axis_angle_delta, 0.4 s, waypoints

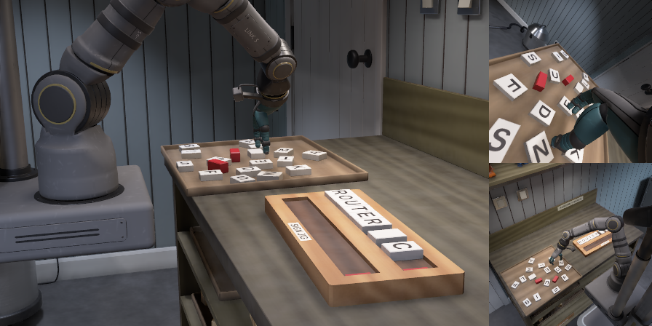R 437 218 73, 0 -1 -100, 7 100 0, 54, tips 12 6 105, 18 73 105, 4 73 106. Base. Camera 93 -1165 369, 21 95 -23, 98 -22 -3

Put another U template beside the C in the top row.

position: -5.3 9.5 -1.1; rotation: 0.00 0.01 1.00 33.6; gripper: 5.5; thumb: 0.0 0.0 0.0; index: 0.0 0.0 0.0; middle: 0.0 0.0 0.0
